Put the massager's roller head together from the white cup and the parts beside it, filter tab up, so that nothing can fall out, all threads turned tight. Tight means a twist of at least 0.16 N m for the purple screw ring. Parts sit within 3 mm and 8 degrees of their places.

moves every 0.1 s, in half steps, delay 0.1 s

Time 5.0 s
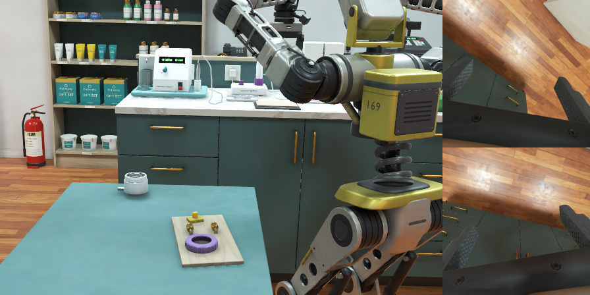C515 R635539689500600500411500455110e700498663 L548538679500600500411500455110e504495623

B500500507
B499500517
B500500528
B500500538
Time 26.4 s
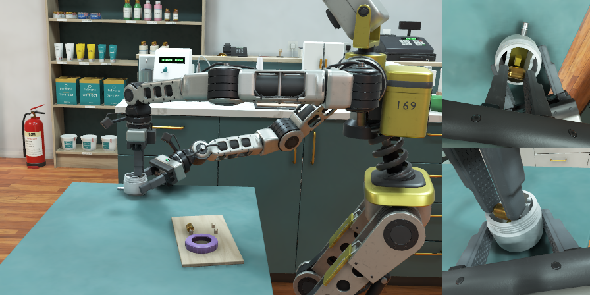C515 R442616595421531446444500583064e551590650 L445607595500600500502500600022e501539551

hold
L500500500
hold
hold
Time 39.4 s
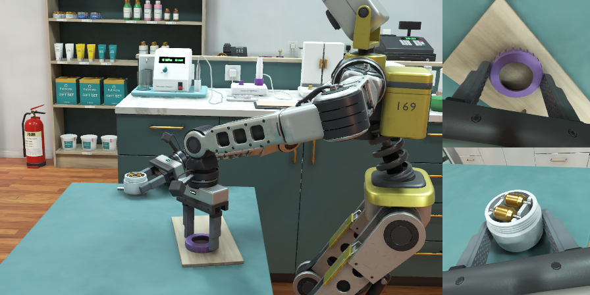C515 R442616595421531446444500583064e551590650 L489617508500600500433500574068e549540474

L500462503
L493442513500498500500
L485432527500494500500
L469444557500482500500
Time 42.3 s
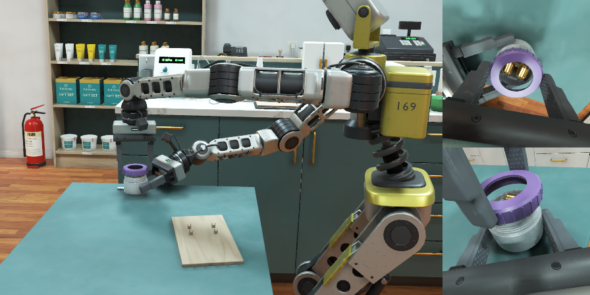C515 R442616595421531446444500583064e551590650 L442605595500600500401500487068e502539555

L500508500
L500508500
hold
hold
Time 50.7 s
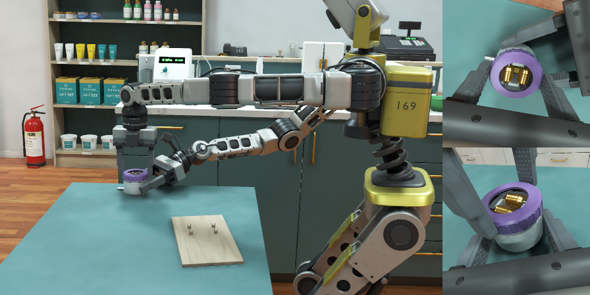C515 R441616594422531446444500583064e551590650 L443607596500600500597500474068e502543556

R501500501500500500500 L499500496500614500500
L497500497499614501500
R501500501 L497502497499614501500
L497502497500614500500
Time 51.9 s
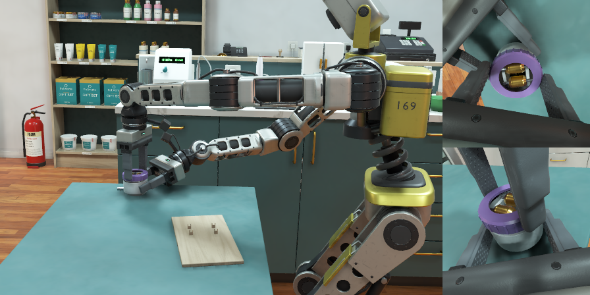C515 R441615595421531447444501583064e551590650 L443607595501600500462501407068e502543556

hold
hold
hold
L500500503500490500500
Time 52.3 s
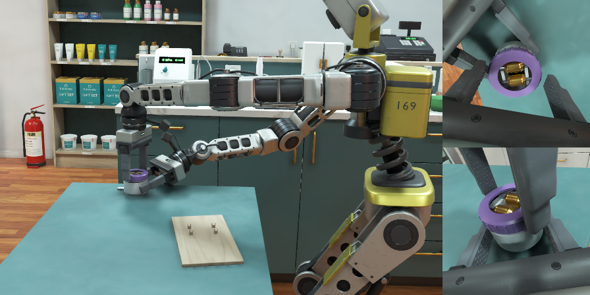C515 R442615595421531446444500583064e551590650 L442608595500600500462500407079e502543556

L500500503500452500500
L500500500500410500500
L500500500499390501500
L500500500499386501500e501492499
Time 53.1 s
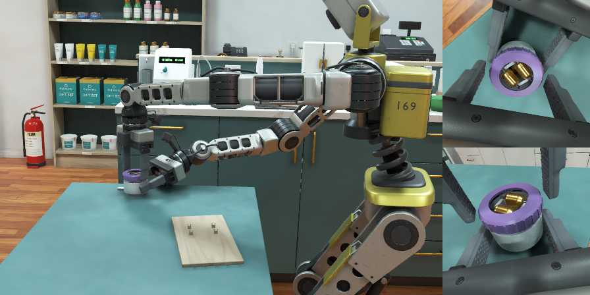C515 R442615595421531446444500583064e551590650 L442608595500600500573500431079e502542556

L500500500500386500500
L500500500500386500500
L500500500500384500500
L500500500499386501500
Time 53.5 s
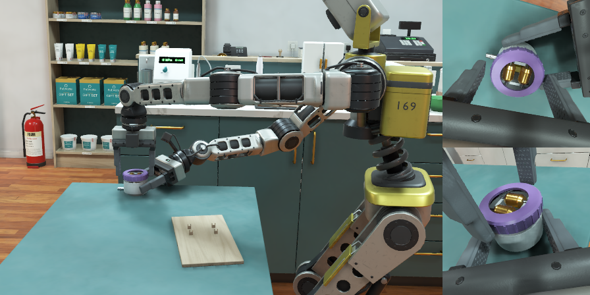C515 R442615595421531446444500583064e551590650 L442608595500600500598500520079e502542556

L500500500499386501500
L501500501501386501500
L500500500501386501500
L499498499500386500500
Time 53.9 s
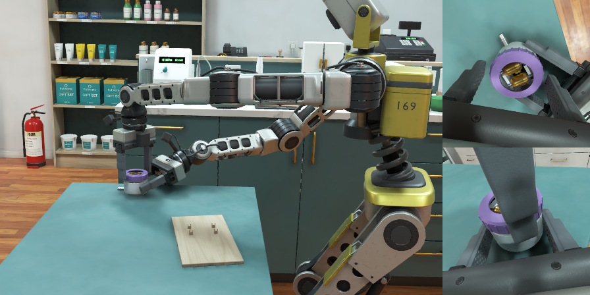C515 R442615595421531446444500583064e551590651 L442608595500600500558500581079e502542556

L500498500500386500500
L500500500500386500500
L500500500500386500500
L501500501500384500500
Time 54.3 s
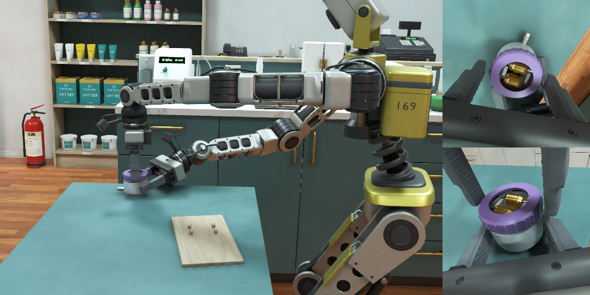C515 R442615595421531446444500583064e551590651 L442607595500600500467500594079e502542556

L500500500499384501500e499492504
L499500499500394500494
L500500500500434500500
L501500499500476500494
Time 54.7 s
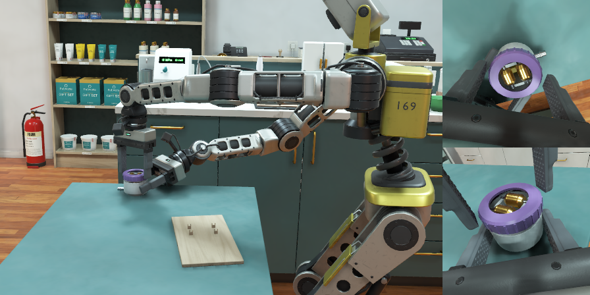C515 R442615595421531446444500583064e551590651 L442607595500600500412500548073e502541556

hold
L499500501500500500494
hold
L500500500500508500500
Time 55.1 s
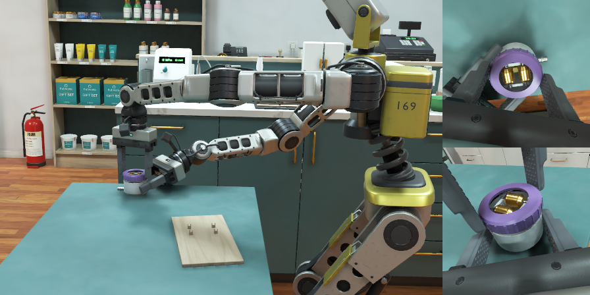C515 R442615595421531446444500583064e551590651 L442608595500600500407500538068e502541556

L500500500500548500500
L500500500500590500500
L501500501500610500500
L501500501500614500500
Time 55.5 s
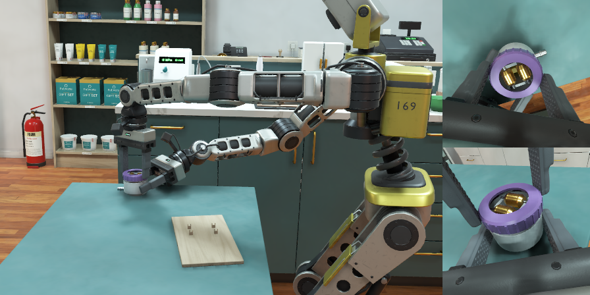C515 R442615595421531446444501583064e551590650 L442608595500600500433500574068e502541556

L500500500500614500500
L500500500499614499500
L501500499499614499500
L501500499499614499500
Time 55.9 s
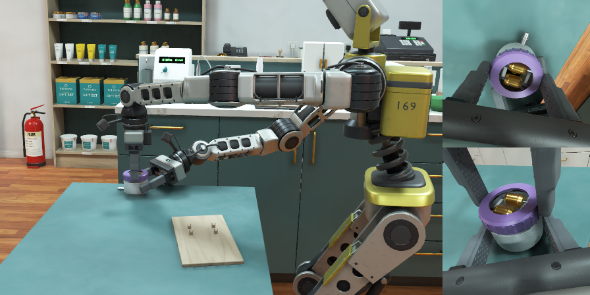C515 R442616595422531446444501583064e551590650 L442608595500600500512500599068e502542556

L500500500500614500500
L499500499500614500500
L499500499500614500500
L500500497499614501500
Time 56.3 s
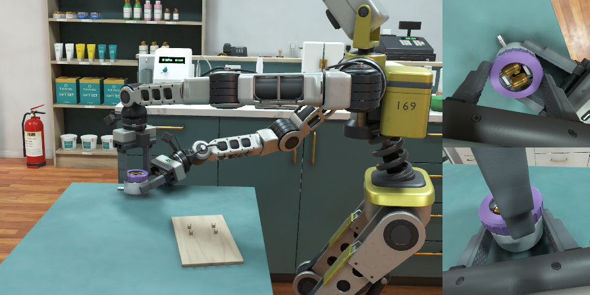C515 R442616594422531446444500583064e551590650 L442608596500600500583500556068e502542556

L500500497499616501500
L499500499500614500500
L499500499500614500500
L499500499499614501500
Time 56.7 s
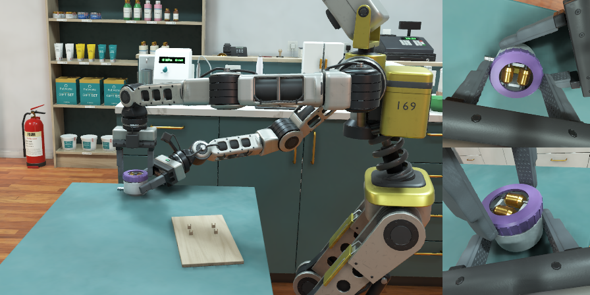C515 R441616594422531446444500583064e551590650 L443608596500600500599500485068e502543556

L499500499499614501500
L497500497500614500500
L497500497500614500500
L499500499500614500500
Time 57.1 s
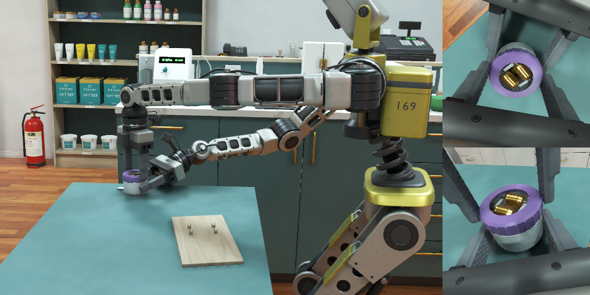C515 R441615595421531446444500583064e551590650 L442608595500600500544500410068e502543556

L499500499499614501500
L499500499499606501500
L499500499499568501500
hold
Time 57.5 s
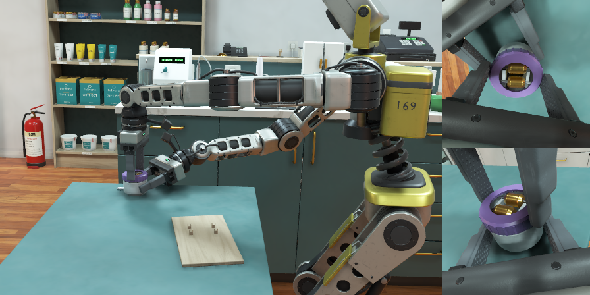C515 R441615595421531446444501583064e551590650 L443608595500600501468501405068e502544555

hold
hold
L497500500499500501511
hold
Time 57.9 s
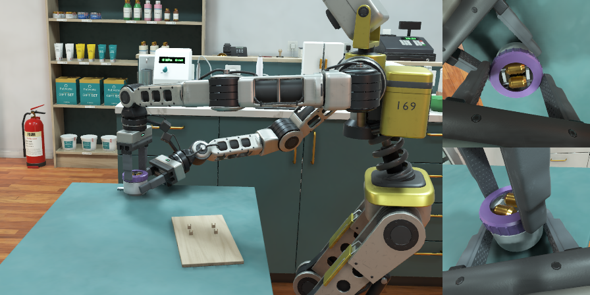C515 R441615595421531446444501583064e551590650 L443608595500600500463500407068e502544555

hold
hold
L501500501500474500500
L501500501500430500500
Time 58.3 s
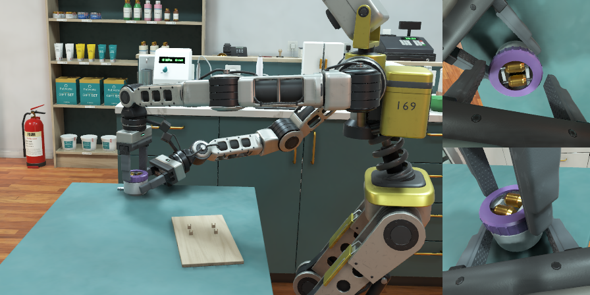C515 R442615595421531446444500583064e551590651 L442608595500600500465500406079e502544555

L500500500500398500500
L500500500500388500500
L500500500500388500500
L500500500500388500500
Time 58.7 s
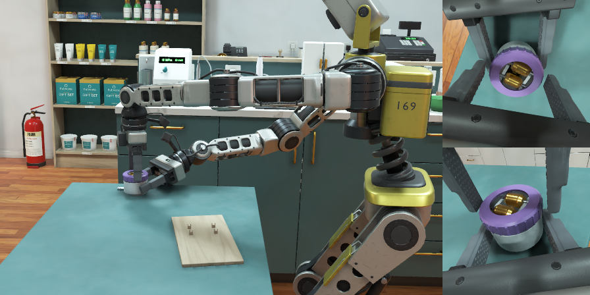C515 R442615595421531446444500583064e551590651 L442608595500600500547500412079e502544556

L500500500500388500500e500492503
L500500500500388500500
L500498500500386500500
L500498500500386500500
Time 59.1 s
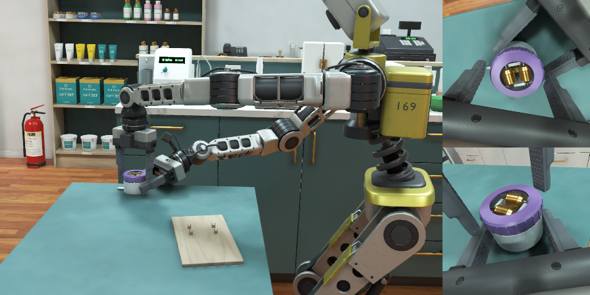C515 R442615595421531446444500583064e551590651 L442608595500600500597500476079e502543557

L500500500499388501500
L501500501499388501500
L501500501501388501500
L500500500501388501500
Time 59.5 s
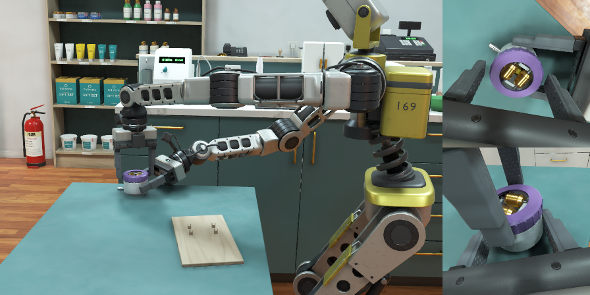C515 R442615595421531446444500583064e551590651 L442608596500600500582500557079e502542556

L499500499500388500500
L500500500500388500500
L500500500500388500500
L500500500500388500500
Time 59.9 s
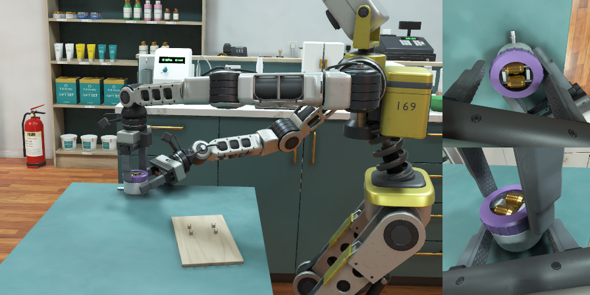C515 R442615595421531446444500583064e551590651 L442608595500600500513500599079e502542556

L500500500500386500500
L500500500499386501500
L500500500499388501500
L500500500500388500500
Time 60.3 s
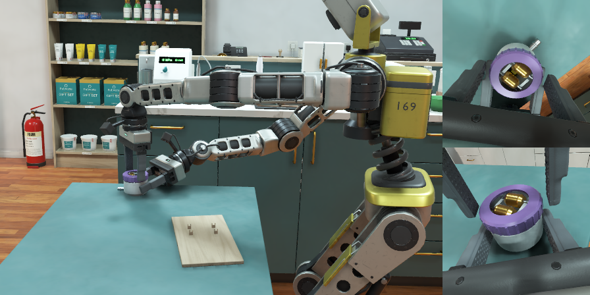C515 R442615595421531446444500583064e551590651 L442608595500600499435500576079e502542556

L500500500500412500494
L500500500500458500500
L500500500500490500494
hold
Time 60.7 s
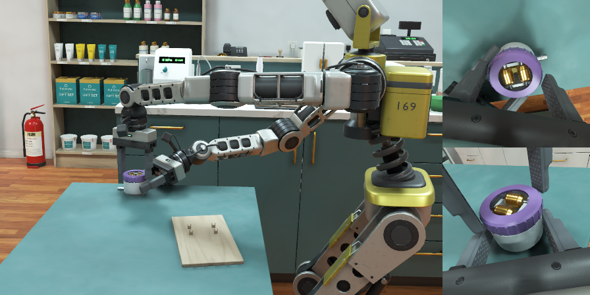C515 R442615595421531446444500583064e551590651 L442608595500600500410500544069e502542557

L500500500500500500494
hold
L500500500500526500500
L500500500500570500500
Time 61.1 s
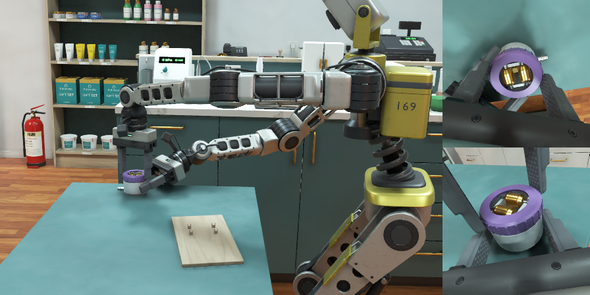C515 R442615595421531446444500583064e551590651 L442608595500600499414500550068e502542557

L500500500500602500500
L500500500500612500500
L500500500500612500500
L500500500500612500500
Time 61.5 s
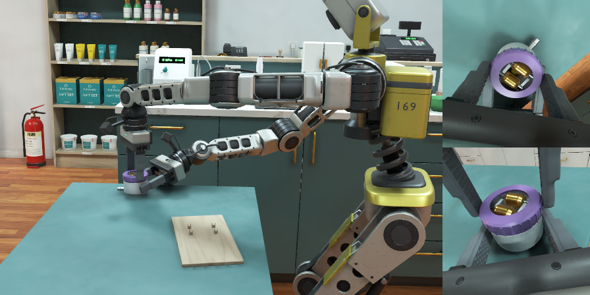C515 R442615595421531446444501583064e551590650 L442608595500600500475500597068e502542556

L500500500499612499500
L501500499499614499500
L499500499500614500500
L499500499500612500500
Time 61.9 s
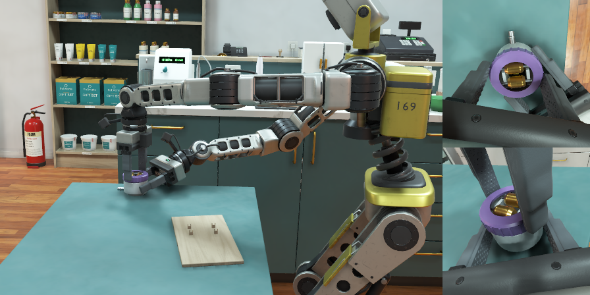C515 R442616595421531446444501583064e551590650 L442608595500600500547500588068e502543556

L499500499499612501500
L500500500499614501500
L499500499499612501500
L499500499500612500500
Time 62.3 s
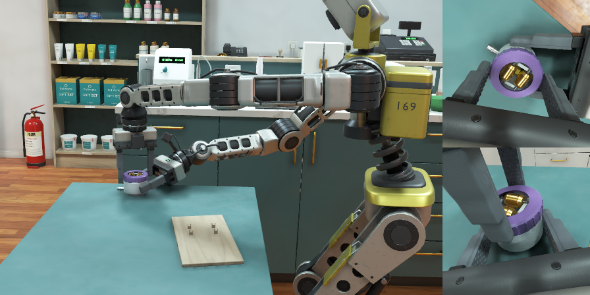C515 R442616594421531446444500583064e551590650 L442609595500600500599500513068e502543556

L499500499500612500500
L499500499500612500500
L499500499500614500500
L499500499500614500500
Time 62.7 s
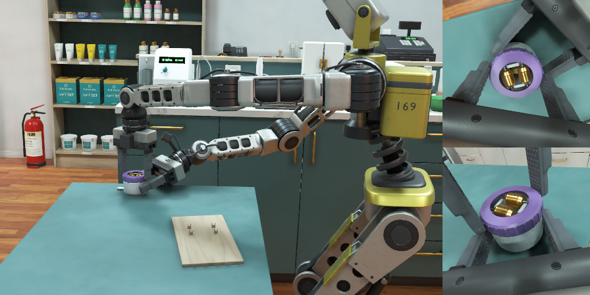C515 R441616594421531446444500583064e551590650 L442609595501600500583499444068e502544556

L499500499500612500500
L499500499500612500500
L499500499500614500500
L500500500499614501500
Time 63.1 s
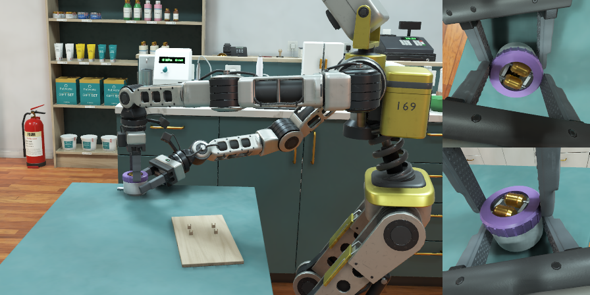C515 R441616594421531447444500583064e551590650 L442609595500600500503500400068e502544556

L501500501500588500500
L500500500500544500500
L501500499
hold
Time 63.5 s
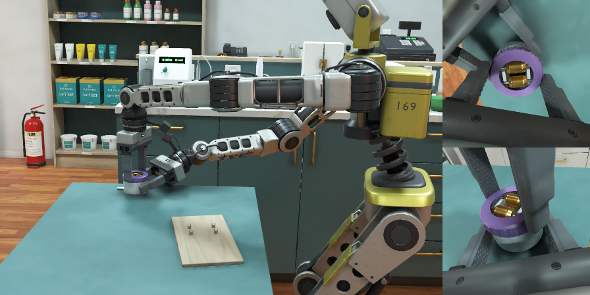C515 R441616595421531447444500583064e551590650 L442609596500600500464500407068e502544556

L501500499500502500500
hold
hold
R500498500500498500524 L499500499499502499518
